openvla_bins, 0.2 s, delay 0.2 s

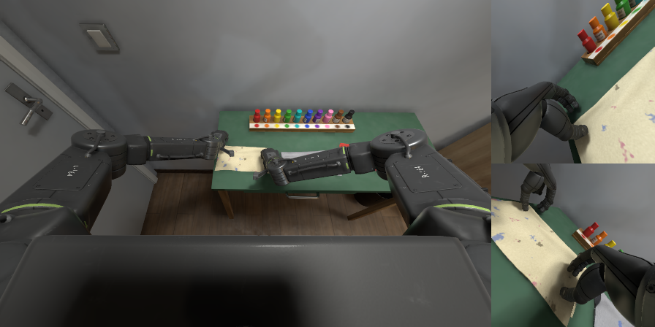R 83 -9 769, -2 31 95, -13 -94 30, 29, tips 13 18 104, 20 59 106, 5 60 106, -8 34 55, -18 33 50. L -97 -88 811, 3 31 95, -15 94 -31, 32, tips 14 -15 105, 20 -60 105, 5 -60 105, -8 -34 55, -18 -33 50. Base. Head 0 62. Camera 1493, 0 -47 -88

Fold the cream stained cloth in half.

128 128 128 128 128 128 105 128 128 128 128 128 128 128 128 128 128 128 128 128 128 128 128 128 128 128 128 128 85 128 127 127 128 128 128 128 128 128 128 128 128 128 128 128 128 128 128 128 128
